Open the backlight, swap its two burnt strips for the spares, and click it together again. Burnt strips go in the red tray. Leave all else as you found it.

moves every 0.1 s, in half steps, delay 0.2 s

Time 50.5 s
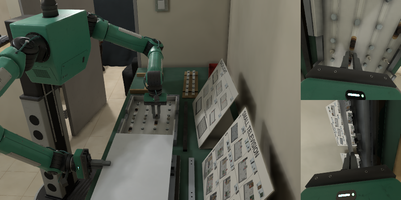C527 R453686480599500489500600500002e349614456 L498702591500600500401500510013e496639684

hold
hold
L486498483
L475498461
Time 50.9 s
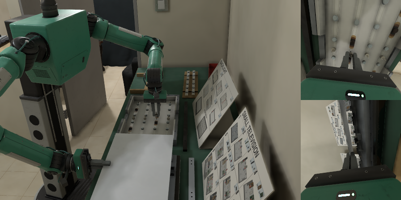C527 R453686480599500489500600500002e349614456 L498699591500600500401500510013e497638684

L463500443
L458500436
L466508450499500498500
L481516472
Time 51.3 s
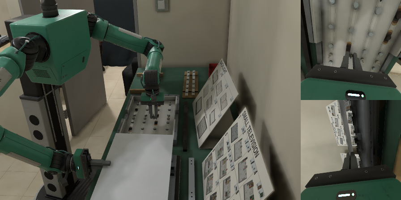C527 R453686480599500489500600500002e349614456 L494699583499600500401499510013e497639676

L490522490
L496522498
L500514503
hold
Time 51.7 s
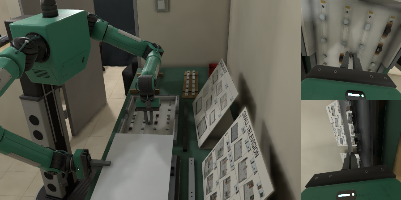C527 R453686480599500489500600500002e349614456 L489702576500600500401500510013e496642668

hold
L500500503500500500510
hold
hold
hold
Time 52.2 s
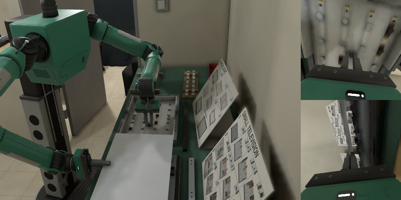C527 R453686480599500489500600500002e349614456 L489704576500600500401500510013e495643668

hold
hold
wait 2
L497470502
L499444506
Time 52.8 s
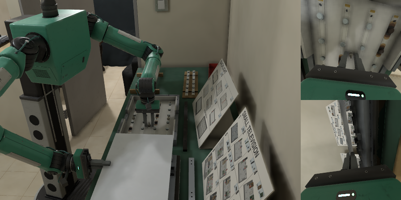C527 R453686480599500489500600500002e349614456 L489704576500600500401500510023e495643668

L512434521
L522442541500500500507
L536466563
L541496575
